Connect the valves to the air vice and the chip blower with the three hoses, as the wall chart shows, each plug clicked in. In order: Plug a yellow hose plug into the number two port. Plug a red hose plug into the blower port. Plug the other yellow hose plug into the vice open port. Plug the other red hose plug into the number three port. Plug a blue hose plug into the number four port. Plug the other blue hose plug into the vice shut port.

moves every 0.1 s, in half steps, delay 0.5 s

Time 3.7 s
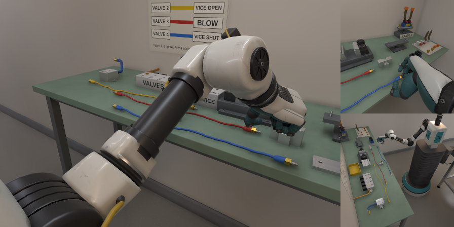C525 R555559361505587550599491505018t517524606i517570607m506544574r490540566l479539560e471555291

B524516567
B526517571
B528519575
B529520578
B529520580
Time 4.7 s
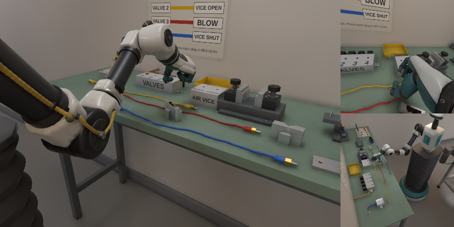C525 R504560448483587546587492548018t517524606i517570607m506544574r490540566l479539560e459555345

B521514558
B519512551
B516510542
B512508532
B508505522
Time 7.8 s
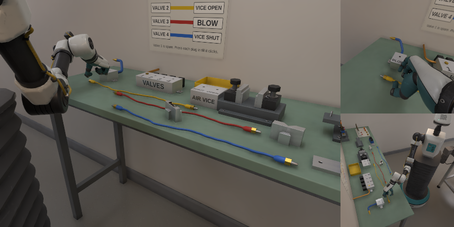C525 R416572508464587534557491582018t517524606i517570607m506544574r490540566l479539560e420556394

R490514503t500497501i499503501m500500501r500500501l501500500
R495508503
hold
hold
hold
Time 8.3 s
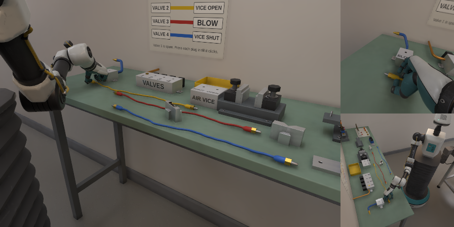C525 R412582512465587535557491581010t517529606i518565607m506543574r490540566l478539560e418555396

Rt500505500i500496500
hold
Ri500495500
Rt500502500i500495500
R498496496i500495500
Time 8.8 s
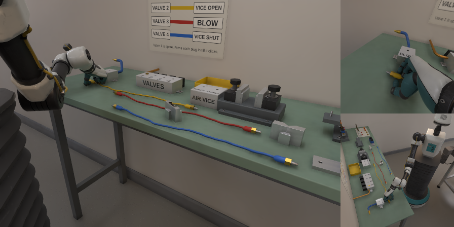C525 R411584513465587535558491581013t517527606i517566607m506543575r490540566l479539559e417554396

Rt500498500i500495500
Ri500499500
Rt501505498i501496498m500500498r500500498l500500499
Rt501511496i502491495m500500497r500500497l500500498
Rt502515494i503488493m500500497l500500497
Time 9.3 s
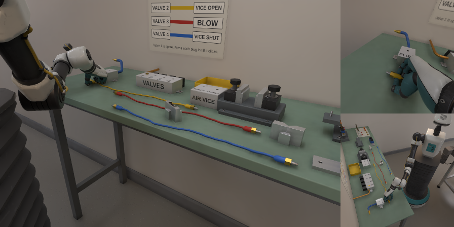C525 R412584513465587535558491581005t517532606i518560608m506543575r490540566l479539559e417554396

Rt501514494i502488493m500500497r500500497
Rt501514493i499487493m500500497r500500497l501501497
Rt502511494i494492496m500500497r500500497
Rm500500497r500500497l501501498
Ri496491495m500500497r500500497l500500498
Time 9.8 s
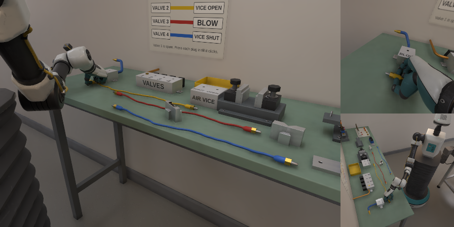C525 R412584513465587535557491581002t518533606i519557607m506544572r490540564l479539558e417554396

Ri499489494m500500497l500500498
Rm500500497r500501497l500500498
hold
Rm500501498l500501499
R502482495
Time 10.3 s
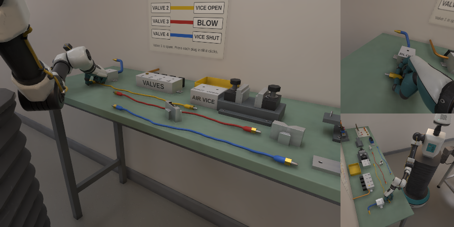C525 R412584513465587535558491581001t517534606i521557609m506544568r490540560l479540554e417554396

R509464491r499502499
R527434482501494488500
R547412470503488474500
R569404459505482462500t501511494i502488493l500501500
R585412455508480453500t502513493i503487492
R594432473510478448500t502514492i503486491
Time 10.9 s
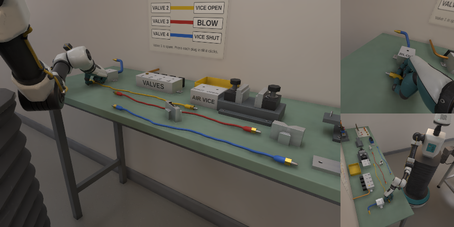C525 R412583513465587535558491581002t517534606i518557608m506544563r490541557l479541551e418554396

R597450498511476445500
R588478537510478444500
R574500568510480444500
R555518584506484445500
R544524588505488448500
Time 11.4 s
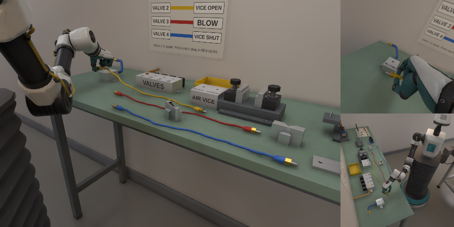C525 R427564505483592535544475586002t517534606i518557608m506545563r490542556l478542551e425557393

R545518581502490450500
R558506572496492448500
R569476535490494449500
R573444486485496447500
R570422443481498445500
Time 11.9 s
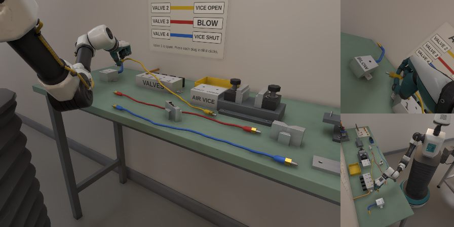C525 R450560516521588542510455589002t518534606i519557608m506545563r490543556l478542551e436553399

R561416420479500445500t500510495i501490494m500501499r500501499l500500499
R556422410479500448500t500511494i502488493
R557434404479498453500t501513493i503487492
R550468417482498460500t501514492i503486491
R538506441487498469500
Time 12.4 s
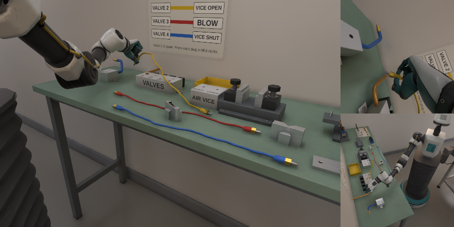C525 R467558529556573539484463592002t518534606i519557608m506545563r490543556l478542551e438543409

R521524470493500481500
hold
Rt501512494i503488493
Rt501508496i502491495
R498496496t500506497i500493496
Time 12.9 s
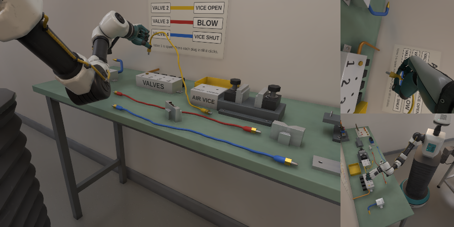C525 R483540507582549530471489595002t517534606i518557608m506546562r490543555l478542550e448551399

hold
hold
R498496496499500498500
hold
R499510498
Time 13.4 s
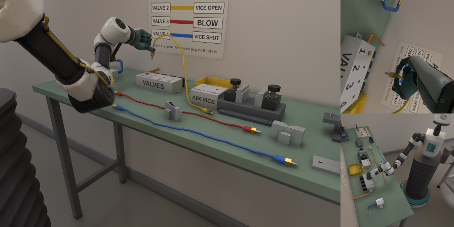C525 R486543503586543529471495595002t517534606i522557609m506546562r490543555l478542550e451553395

R504532500500500496500
R507552501500498491500t501507496i502492495
R507556501500498491500
R504552500499498494500t501508496
R502542499500500496500
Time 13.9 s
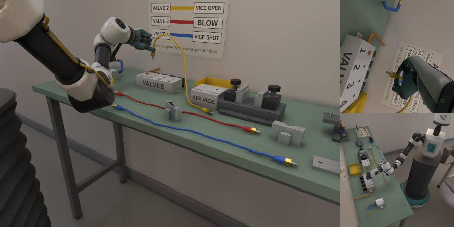C525 R486543503586543528471496596002t517534606i519557609m506546562r490543555l478542550e450553395

R499528498501500497500
R499518498
R499508498
hold
hold
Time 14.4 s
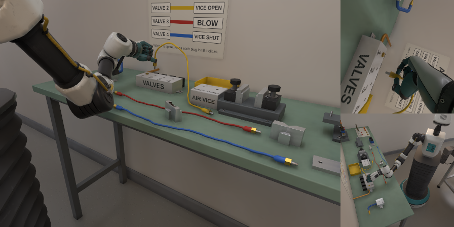C525 R488556504588538529470498595003t517534606i520557608m506546562r490543555l478542550e451556391

hold
hold
hold
R498494496
hold
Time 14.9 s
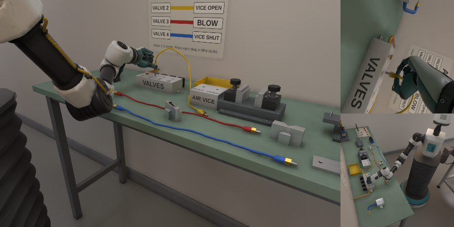C525 R488561504588537529470498595003t517534606i520557608m506546562r490543555l478542550e450557390

hold
hold
hold
hold
R497494499
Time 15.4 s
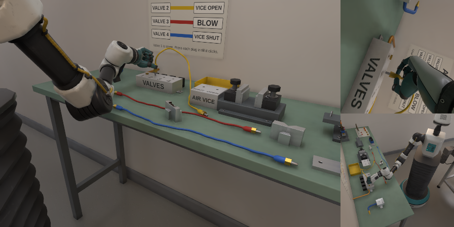C525 R488561504588537529470498595003t517534606i520557608m506546562r490543555l478542550e450557390

R498496501
R499498503
R499500503
R500500500
R499502498
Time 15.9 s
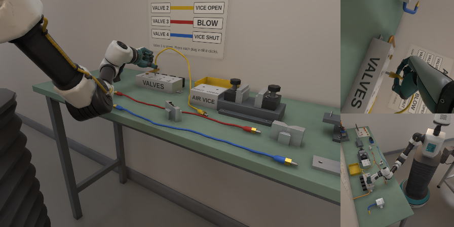C525 R488561504588537529470498595003t517534606i520557608m506546562r490543555l478542550e450557390

R498502496
R498504496
R498504496
hold
hold
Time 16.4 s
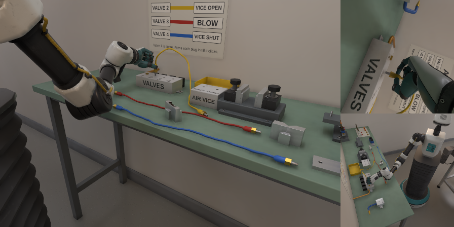C525 R489562505588537529470498595003t517534606i520557608m506546562r490543555l478542550e450556391

Rt502509496i501490495
Rt502511495i501489494
Rt502512494i501488493
R498500496502500504500t503518489i502482488m500499501r500500501l501500501
R496504493504500509500t503523485i501478483
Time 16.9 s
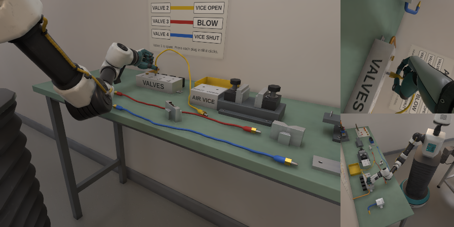C525 R489563505588537529470498595002t517534606i520557608m506546562r490543555l478542550e450557391

R497504490502500517500i500477482
R499502494496500524500t506524484i504477482
R500506496496500520500m500500499r500500499
R499510494505500506500
R497516490513500498500
R497522490513500500500
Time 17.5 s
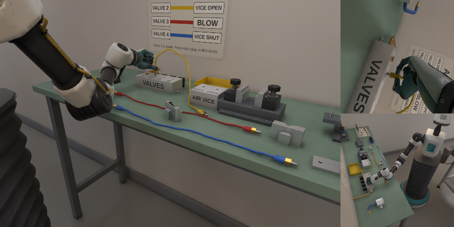C525 R488563505587539530470495595001t515535606i520557609m506545563r490543556l478542551e450557390

R498528492511500504500
R499538494
R499544494
R500546496
R502546495
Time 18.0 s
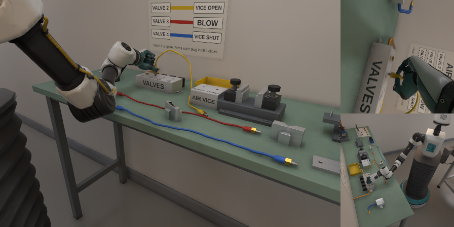C525 R488564504583547531470489595001t515535606i518558609m506545562r490543556l478542551e453557388

hold
R500528496494500501500
R501512497490500498500
R499500498487502497500
R499490498487502497500
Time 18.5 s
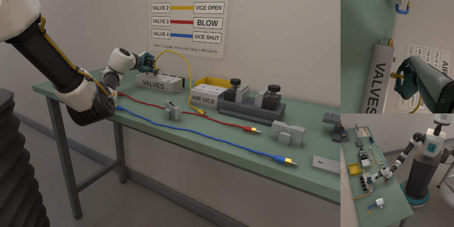C525 R488567503582545535470482594000t512537605i518559609m506545562r490543556l478542551e453558386

R499486498492500497500
R499486498496500497500
R498486496t505521486i505477483
Rt504518489i504480487m500501500l500500499
Rt504520487i504479485
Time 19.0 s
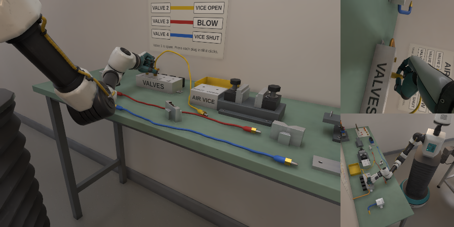C525 R488567503582546533470486594000t513536605i518558609m506545562r490543556l478542551e453558387

Rt504522485i505477483
Rt504523484i505476482
Rt503518488i504481487
R498492496t501507497i501493497
R498494496t500499500i500501500
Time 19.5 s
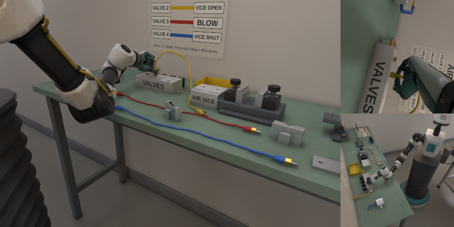C525 R488566504583547531470491595001t515536606i518558609m506545562r490543556l478542551e452557388

R498496496t500497500i500503500
Rt500494501i500505499
R499500498t499484501i498517498m500499505r500498504l501498502
R496500497t498482506i496529506m500499506r500499503l501498505
R483492493t498483508i497519508m500500506r500498507l501497505
R469480487t499489507i499509507m500500506r500499504l500499505
R446468478500504509500t500494504i500500503m500499505
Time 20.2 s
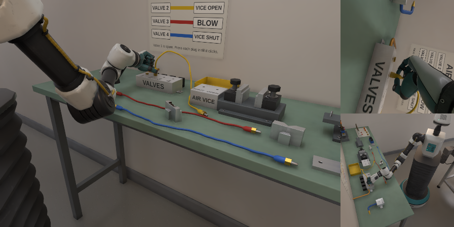C525 R488566503583546531470490595005t516533606i518561609m506546562r490543555l478542550e452557388

R431458470502510521500t500497502m500499504r500500502l500500503
R432456467503516537500t501499501r500500502
R443462466504520547500t501499501m500500501r500500502
R460478460504524554500r500500502l501500501
R472494453505524555500
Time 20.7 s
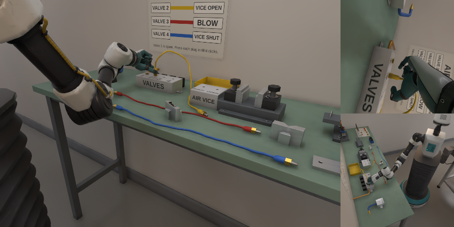C525 R484564502583547531470490595040t514511615i515586617m506544571r490541562l478539557e451558388

R480502447505524555500
R485502447504524554500
R488502457504520543500
R491502469503514532500
R494500483500508518500
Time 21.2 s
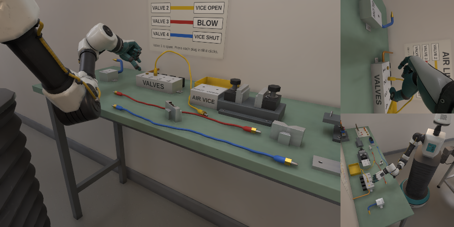C525 R469557493564574521492479598041t515508617i515586618m506544574r490541565l479539559e443560388

hold
hold
hold
hold
R504498485502504508500t501509492i501488490
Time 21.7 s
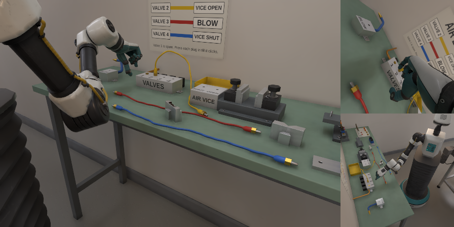C525 R465560482534593516517477596042t515508617i515586618m506544574r490541565l479539559e449561383

R505502470502508521500t501512489
R505508455504516536500t501510491i501490492
R496510448505520547500t501507496i501494498
R485508447504522552500t500499500i501494499
R477508453504522552500t500506498i502488496m500500498r500500498l500501498
